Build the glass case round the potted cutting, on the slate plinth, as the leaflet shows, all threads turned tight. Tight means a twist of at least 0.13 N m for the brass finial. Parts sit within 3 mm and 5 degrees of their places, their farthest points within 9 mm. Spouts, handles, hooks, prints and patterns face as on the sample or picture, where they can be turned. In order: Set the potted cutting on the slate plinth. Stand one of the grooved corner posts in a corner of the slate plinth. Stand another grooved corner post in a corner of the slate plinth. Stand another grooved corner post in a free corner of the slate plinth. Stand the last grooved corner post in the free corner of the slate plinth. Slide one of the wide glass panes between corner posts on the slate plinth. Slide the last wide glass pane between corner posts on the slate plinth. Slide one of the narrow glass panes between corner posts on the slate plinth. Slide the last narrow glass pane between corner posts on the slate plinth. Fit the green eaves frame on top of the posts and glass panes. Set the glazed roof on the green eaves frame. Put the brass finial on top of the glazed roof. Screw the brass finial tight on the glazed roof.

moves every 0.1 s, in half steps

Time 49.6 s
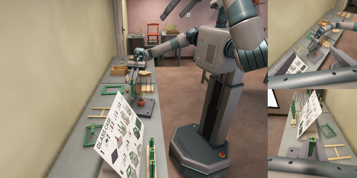C529 R492622488477558422404499528019e529612618 L544517457453569555576500565128e601542383

R509554636
R518558630498496499500
R524558622e569490617
R527552600500496500500
R525542576500496500500
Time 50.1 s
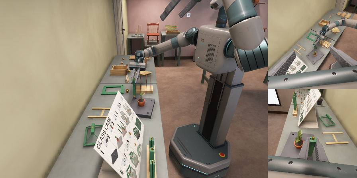C529 R495634516478557421403500526019e542611644 L544517457453570555576500565128e601542383

R519526543
hold
hold
hold
hold
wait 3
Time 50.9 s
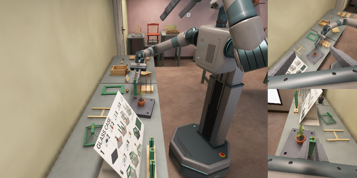C529 R496637519479557421403500525019e546610649 L544517457453570555576500565128e601542383

R502498497
hold
hold
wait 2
R502508501501500498500
R502518501
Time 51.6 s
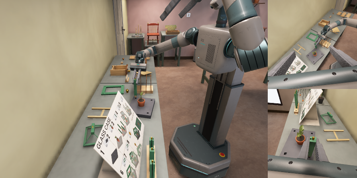C529 R496637519479557421403500525019e546611649 L544517457453570555576500565128e601542383

R502522501
R503522500
R503518500
R503518500
R502516501
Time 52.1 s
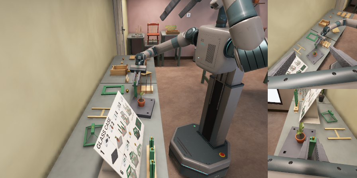C529 R496642519480558421403500525019e547612648 L544517457453570555576500565128e601542383

R503516500500500500500
hold
R501514498
hold
hold
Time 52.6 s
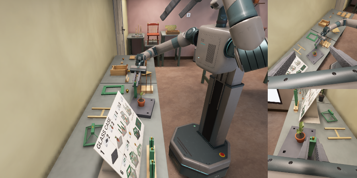C529 R496643519480558421403500525019e547613648 L544517457453570555576500565128e601542383

hold
R503516500
R503522500
R503528500
R503528500
R501524498
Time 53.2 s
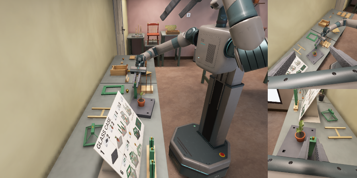C529 R496645519479558421403500525019e547614648 L544517457453570555576500565128e601542383

R503518500
R503510500
R503500500
R503498500
hold
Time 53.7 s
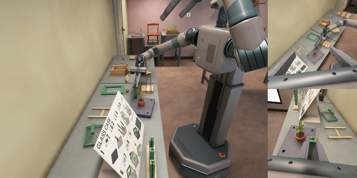C529 R496645519480558421403500525019e547614648 L544518457453570555576500565128e601542383

hold
hold
R503498500500500500521
hold
hold
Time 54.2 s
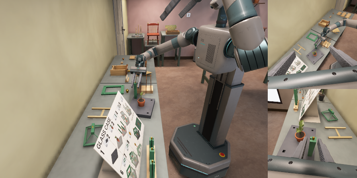C529 R496645519480558421403500525040e547614648 L544517457453570555576500565128e601542383

R502498501
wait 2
R502480501 L500506490500492500500
R502462501 L496516478500484500500
R502434501 L489530460500472500500
R502416501 L483542444502464501460
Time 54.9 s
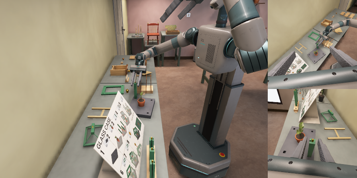C529 R496640519480558421403500525040e546612648 L543519454450570551571500570128e604543381

R499402509500506500500 L477554435502456501460
R494402523503512500500e482452512 L475560428502452501460
R478414548503524500500e494448525 L472562429500450500460
R462430574506532499500 L472564429499450502460
R449448596507538497500 L472564432499450502488
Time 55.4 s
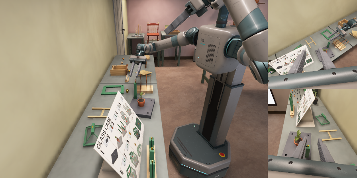C529 R493622525472560425406500535040e544603652 L537532440436569533545500589048e613550375

R440462609507540497500 L472566432499450502500
R440474612505538496500 L472568432500450500500
R444484607505532496500 L472570432502450501500
R456492589505524496500 L471570433500450503500
R470494570504516498500 L473572434499450502500
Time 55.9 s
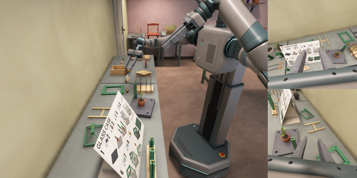C529 R481617547456564436418500557040e550594662 L531546426428568508511500599046e620556371

R484496543 L473572434499450502500
L475574435499450502500
L476574437499450502500
L478576438499450502500
L479576439499450502500
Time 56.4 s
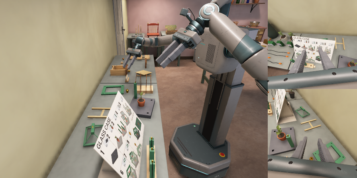C529 R479617552454564439420500560040e552593665 L526560414428568485480500598046e620562371

L480578442499450502500
L480578442499450502500
L480580445499450502500
L482582446499450502500e472518512
L484582447499450502500e475498512
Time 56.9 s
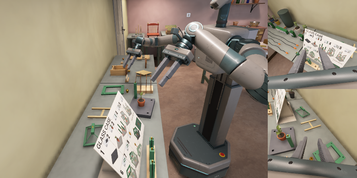C529 R479617552454564439420500560040e552593665 L520578401439567458444500583046e615569373

L487582446499450502500e475486512
R503498500e498502499 L487582449499450502500e471482514
Re497500498 L490586451499450502500e464482516
L489586453497450500500e457482519
L492590455497450500500e452484523
